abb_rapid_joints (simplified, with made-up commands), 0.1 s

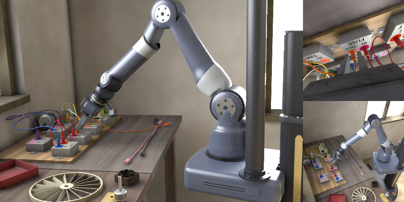R joints -3 40 90 39 17 -47, 639 75 69, 58 22 -79, -30 95 5, 24. Torso joints 428. Base. Camera -314 1203 458, 48 -86 -20, -88 -48 -4
MoveAbsJ [-3.2,39.8,89.7,39.1,17.5,-47.3], v10, fine, tool0;
g_MoveTo 23.5;
Set_torso [428.3];
Set_base [0.0,0.0,0.0];

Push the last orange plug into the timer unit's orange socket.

MoveAbsJ [-3.0,39.2,90.1,38.9,17.8,-47.2], v30, fine, tool0;
Set_base [-0.1,0.0,0.0];
